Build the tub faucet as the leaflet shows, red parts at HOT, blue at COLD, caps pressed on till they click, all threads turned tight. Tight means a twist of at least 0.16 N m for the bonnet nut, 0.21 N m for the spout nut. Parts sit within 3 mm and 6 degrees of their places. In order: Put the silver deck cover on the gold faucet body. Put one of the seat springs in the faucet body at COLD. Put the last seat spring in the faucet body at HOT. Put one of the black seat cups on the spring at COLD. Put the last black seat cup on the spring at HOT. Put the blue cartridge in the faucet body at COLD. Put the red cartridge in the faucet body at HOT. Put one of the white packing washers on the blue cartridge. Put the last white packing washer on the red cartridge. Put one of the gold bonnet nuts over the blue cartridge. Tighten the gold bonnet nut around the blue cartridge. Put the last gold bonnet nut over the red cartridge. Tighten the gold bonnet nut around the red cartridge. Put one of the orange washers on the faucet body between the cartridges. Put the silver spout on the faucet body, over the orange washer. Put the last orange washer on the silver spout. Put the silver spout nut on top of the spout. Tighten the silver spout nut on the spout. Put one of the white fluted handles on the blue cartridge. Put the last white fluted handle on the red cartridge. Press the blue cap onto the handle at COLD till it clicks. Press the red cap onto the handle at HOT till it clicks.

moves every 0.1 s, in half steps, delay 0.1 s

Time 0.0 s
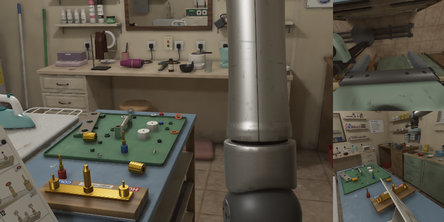C519 R557558486500600500524500597110e535490399

hold
B500498500
B500494500
B500487500
B500480500
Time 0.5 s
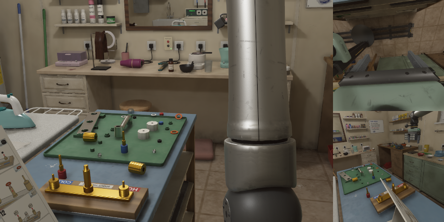C519 R557558488500600500524500597110e536490400

B501473500
B501468500
B500462500
B500457500
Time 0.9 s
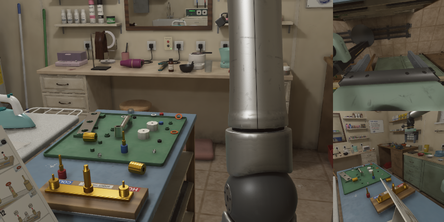C519 R560558500500600500524500597110e538490410

B501451500
B501447500
B501443500
B501439500
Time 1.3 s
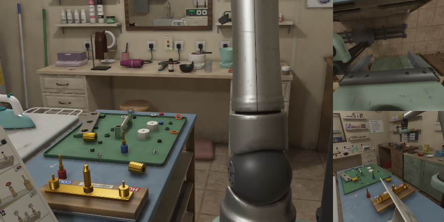C519 R565558521500600500524500597110e543490431

B501435499
B501433499
B501431500
B501429500
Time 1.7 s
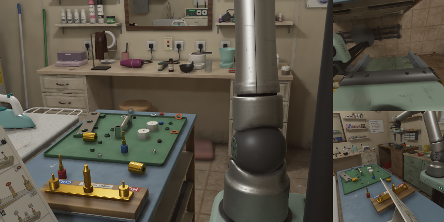C519 R572558549500600500524500597110e549490458

B501428500
B501428500
B501428500
B501429500
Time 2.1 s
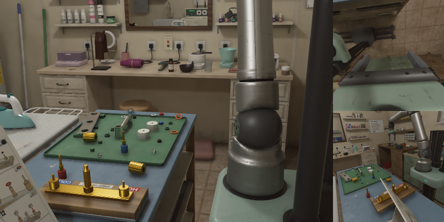C519 R579558580500600500524500597110e557490489

B501430500
B501432500
B501435500
B501438500
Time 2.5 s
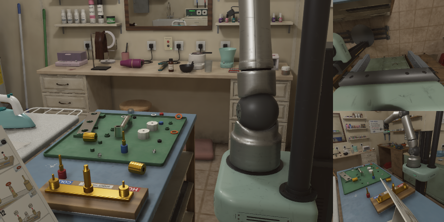C519 R586558610500600500524500597110e564490519

B501442500
B501446499
B501450499
B501455500
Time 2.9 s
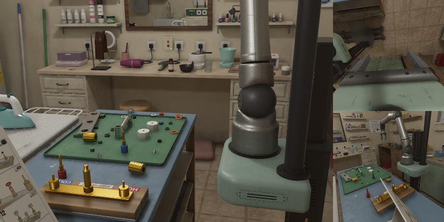C519 R592558635500600500524500597110e570490544

B501461500
B500467500
B500473500
B501478500
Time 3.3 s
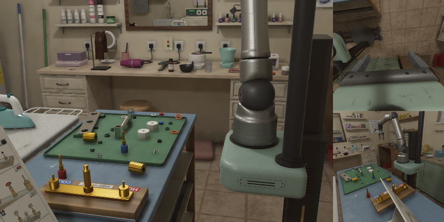C519 R596558650500600500524500597110e574490562

B501485500
B500492500
hold
hold
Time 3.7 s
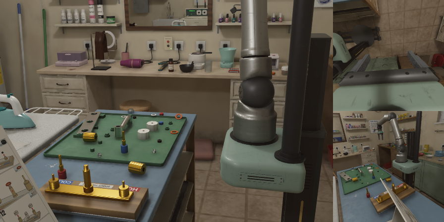C519 R597558656500600500524500597110e575490569

hold
hold
R500484500
R496470498
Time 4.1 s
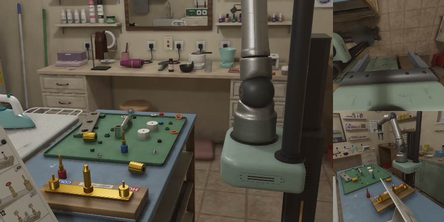C519 R597558656500600500524500597110e575490568

R483474494
R465490490
R438508485500504500500
R417520480500508500500
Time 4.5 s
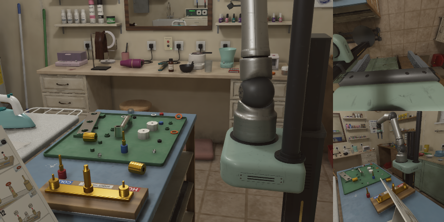C519 R591554654500600500525500597110e574489566

R404528475500512500500
R402534473500516500500
R402536473500520500500
R400536473500522500500
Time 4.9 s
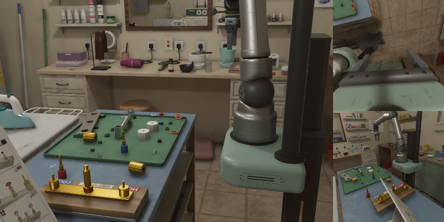C519 R571560649500600500535499594110e571488560

R400536473500524502500
R398536474500524502460
R400536473500524500460
R400536473500524500464
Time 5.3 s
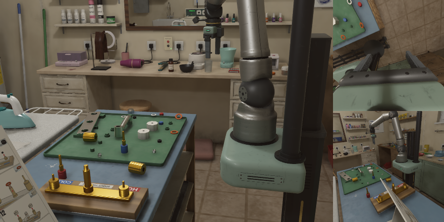C519 R549568643500600501551499586083e568487557

R400536473500524500500
R400536473500524502500
R400536473500524502500
R400536473500524500500
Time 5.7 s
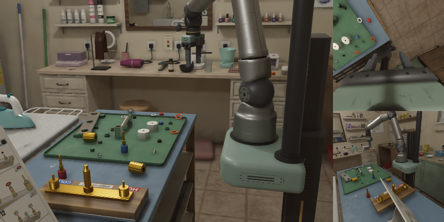C519 R527576637500600501566499575063e563488558

R400536473500524500500
R402536473500524502500
R402536473500524502500
R400536475500524500500
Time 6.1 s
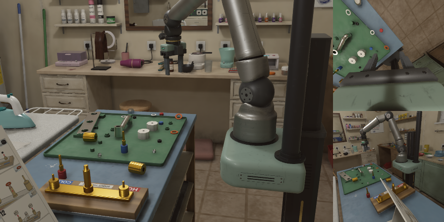C519 R505584631500600501579499561063e554490562

R400536473500524500500
R400536473500524500500
R400536473500524502500
R400538473500524502500
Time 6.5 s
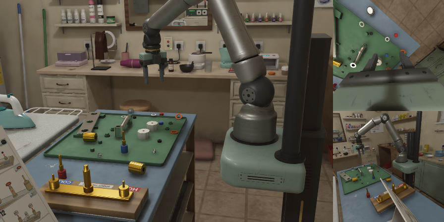C519 R483592625501600500589499545063e542495566

R400536473500524500500
R400536473500522500500
R400536473502522502500
R400536473502524502500e436548507
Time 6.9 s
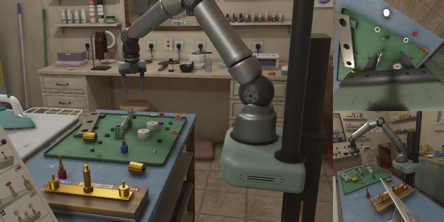C519 R461601619501600500596499529063e527504568

R400536473500524500500
R402538475500524500500
R400536473500522502500
R402536473500518502500
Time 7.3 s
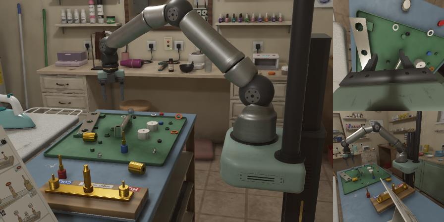C519 R439609613502600500599498511063e512516569

R409534477500512500500
R419530479500508500500
R440524483
R458516489
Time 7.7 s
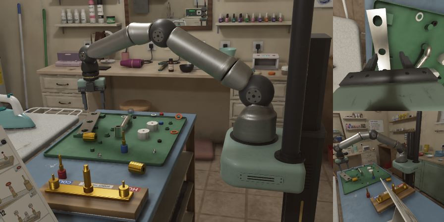C519 R420616608502600500600498502063e498533568

R473508493
R483506496
R492502499
hold
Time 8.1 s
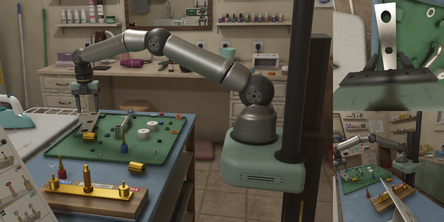C519 R415617606502600500600498502063e494541568

hold
hold
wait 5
R502514498502502502500
R504526496
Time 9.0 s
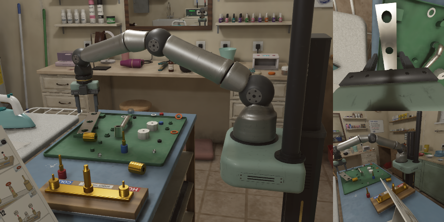C519 R414617607502600500600498502063e494541569

R504534496
R502538498502500500500
R502536498
R502526498
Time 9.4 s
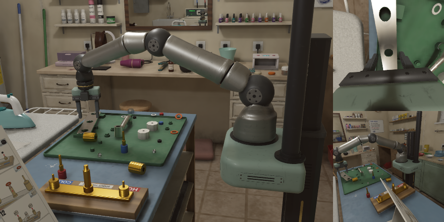C519 R415624606501600502600499501063e493541568

R502516500
R500510500
R500506500
R500504500
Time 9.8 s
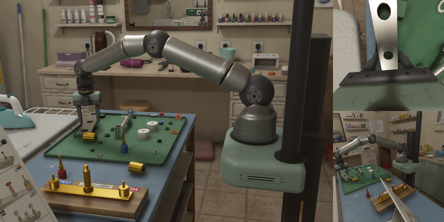C519 R415629605501600502600499501063e493543568

hold
R500500500500500500481
hold
hold
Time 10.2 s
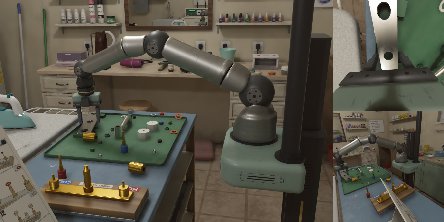C519 R415629605501600502600499501055e493543568

hold
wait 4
R500480500
R500460496
R502442482500498502500
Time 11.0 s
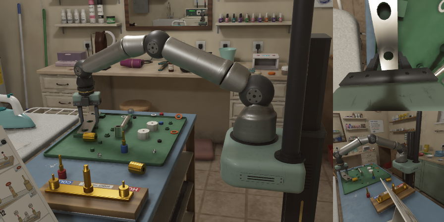C519 R415628606501600502600499501053e493542568

R504434463500494500500
R506438435500488500500
R510456412500482500500
R512470398500476500500
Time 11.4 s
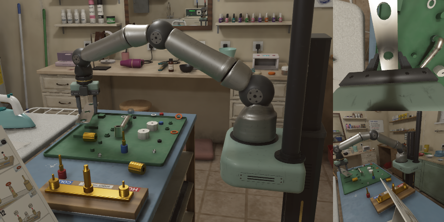C519 R416615597500600502600500506053e496532562

R514480394500470498500
R513486392500468498500
R511488390498470500500
R511488392498470500500
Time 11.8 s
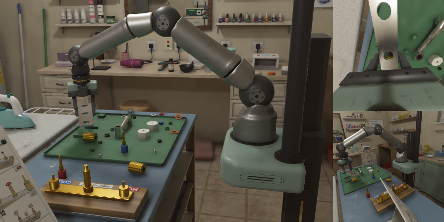C519 R419610574500600502596499527053e501521551

R513490392500470498500
R513490390500470498500
R513488390498470500500
R511488392498468500500
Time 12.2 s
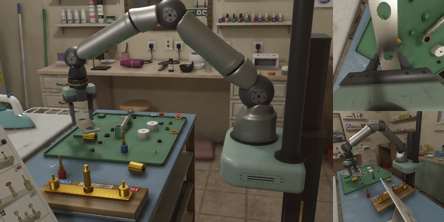C519 R422608550500600502588499548053e505515542

R513490392500468500500
R513490390500470500500
R513488390500470500500
R511488392498470498500
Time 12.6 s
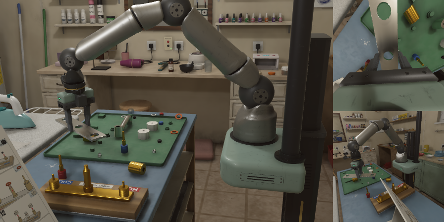C519 R425606526499600501574500568053e508511533

R511488392498470498500
R513488390500468500500
R513490390500468500500
R513490392500470500500
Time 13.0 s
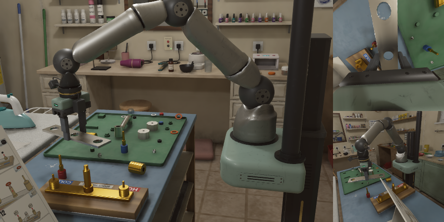C519 R428603502500600501555500583053e509512524

R511490392500470500500e494514466
R513490390498470500500
R512490394498474500500
R512492400500480500500
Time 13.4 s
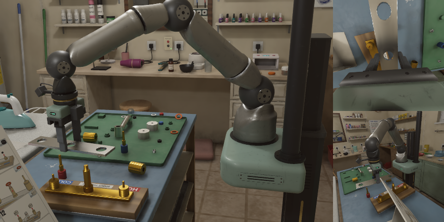C519 R431601478500600500535500594053e508515516

R512496410500486500500
R508502431
R505504453500498500500
R503506473500498500500
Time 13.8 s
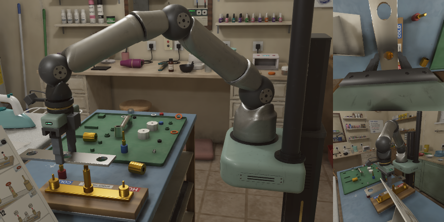C519 R433600459500600500524500597053e507520507

R502508486
R499504494
hold
R500500500
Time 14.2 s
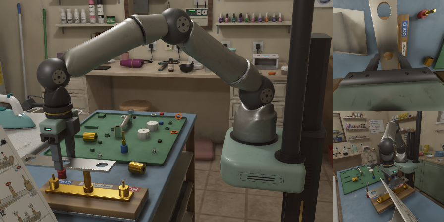C519 R433602455500600501523500597053e506522504

hold
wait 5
R519500506498500500500
R536502512
R550502518496500500500
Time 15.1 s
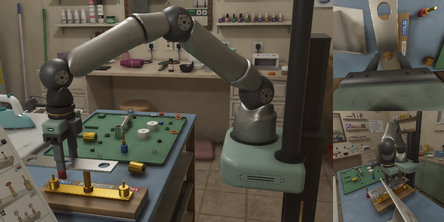C519 R436602455500600500523500597053e507520505

R552508518496500500500
R536518514
R517532504498500500500
R504550502
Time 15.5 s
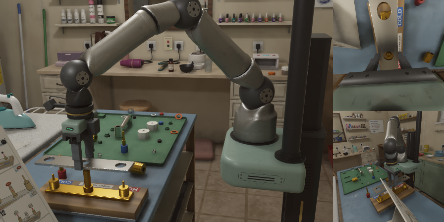C519 R445605458499600497523503597053e513512509

R502560502
R500554500
R500540498
R500524500
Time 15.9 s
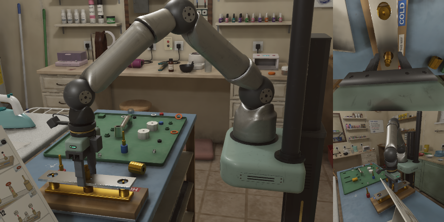C519 R445617459499600497523503597053e510515508

R500516500
hold
hold
hold
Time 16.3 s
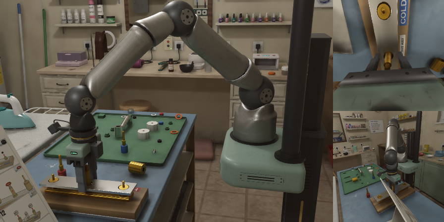C519 R445620458499600497523503597053e509517507

hold
R498506500
R498512500
R498516500
R498516500
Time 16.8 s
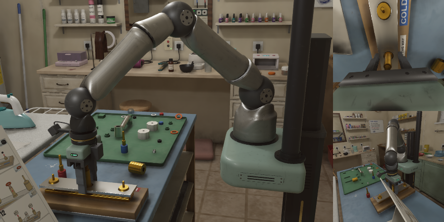C519 R445622458499600497523503597053e509517507

R498514502
R498510502
hold
R498508502
hold
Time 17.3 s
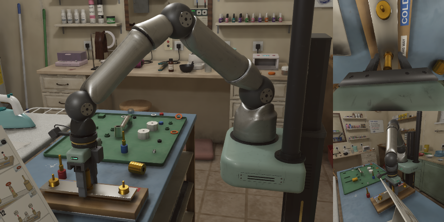C519 R445623458499600497523503597053e508518507

hold
R498506502500500500515
R498500502
R500484500
R502460500
R500436502
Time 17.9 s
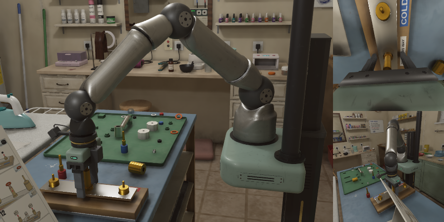C519 R445622459499600497523503597068e508518507

R498422504500502500500
R499422512
R498430520
R498444532
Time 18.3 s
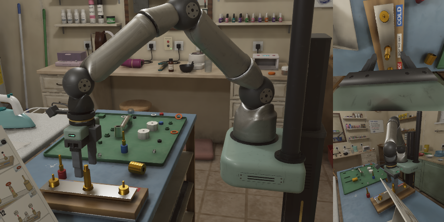C519 R445607460499600497524503597068e513512510

R497462541502502500460
R494482553502502500460
R493496563502502500475
R493516577
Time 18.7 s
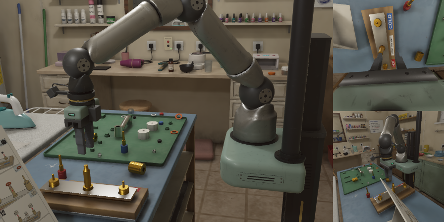C519 R444598469499600498525503597028e517507515

R492530584500502500500
R491542592500504498500
R491544598502504498500
R492546600
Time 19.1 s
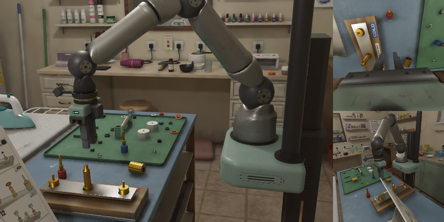C519 R442604487499600498527502596026e517505522

R491546598502502500500
R491546598
R491546596502504500500
R490542590
